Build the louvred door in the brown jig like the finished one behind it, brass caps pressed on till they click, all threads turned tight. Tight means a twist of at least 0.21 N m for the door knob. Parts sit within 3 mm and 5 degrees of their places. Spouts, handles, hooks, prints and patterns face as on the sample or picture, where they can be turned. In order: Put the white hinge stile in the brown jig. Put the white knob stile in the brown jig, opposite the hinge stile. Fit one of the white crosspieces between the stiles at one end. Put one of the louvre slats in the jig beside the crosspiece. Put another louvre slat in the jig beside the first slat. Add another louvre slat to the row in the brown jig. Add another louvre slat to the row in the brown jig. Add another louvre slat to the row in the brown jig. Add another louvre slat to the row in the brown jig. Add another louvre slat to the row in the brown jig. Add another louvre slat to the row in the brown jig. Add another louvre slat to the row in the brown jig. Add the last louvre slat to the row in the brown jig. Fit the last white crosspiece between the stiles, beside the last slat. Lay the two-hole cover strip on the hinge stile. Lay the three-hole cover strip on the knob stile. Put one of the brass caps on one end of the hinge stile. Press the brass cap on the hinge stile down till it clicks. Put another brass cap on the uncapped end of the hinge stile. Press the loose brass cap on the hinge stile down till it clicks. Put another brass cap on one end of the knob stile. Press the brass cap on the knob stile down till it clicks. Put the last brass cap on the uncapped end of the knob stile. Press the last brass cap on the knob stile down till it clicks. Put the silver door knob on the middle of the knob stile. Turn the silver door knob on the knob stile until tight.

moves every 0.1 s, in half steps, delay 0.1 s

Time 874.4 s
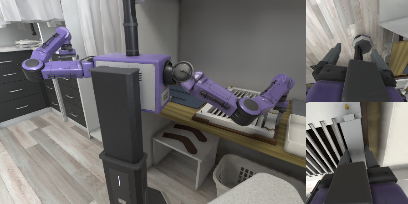C524 R656625448500600500580500440048e588582400 L361567532500600500589500546094e353549457

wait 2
R500496500
R500488500500496500500
R500478498500492500500
R498480498
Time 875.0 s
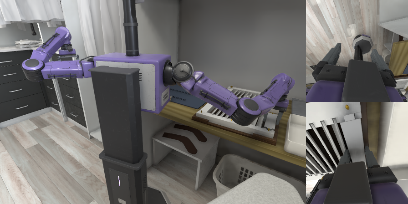C524 R656624448500600500580500440048e588582400 L361567532500600500589500546094e353549457

R498486498
hold
hold
hold
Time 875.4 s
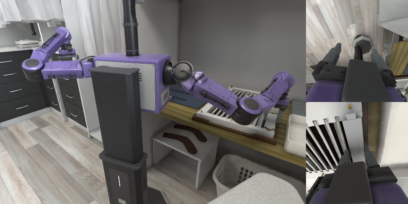C524 R655621448500600500582500442048e588581399 L361567532500600500589500546094e353549457

R498496496500488498540
R495492492500476496540
R491490487500460496532e485520493
R488490483499448494500e481526494
